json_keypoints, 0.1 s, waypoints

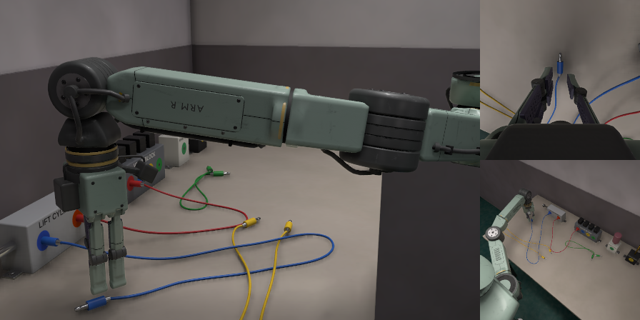R 749 394 50, 0 0 -100, 78 -62 0, 26. Base. Camera 408 936 380, 26 -93 -28, -96 -27 0
{"arm": {"points": [749.7, 393.2, 169.6, 731.6, 407.7, 49.6, 767.4, 379.4, 49.5]}, "base": [0.0, 0.0, 0.000]}

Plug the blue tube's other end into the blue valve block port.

{"arm": {"points": [748.7, 392.4, 155.6, 731.4, 407.6, 35.6, 766.9, 378.9, 35.5]}, "base": [0.6, -0.8, 0.000]}
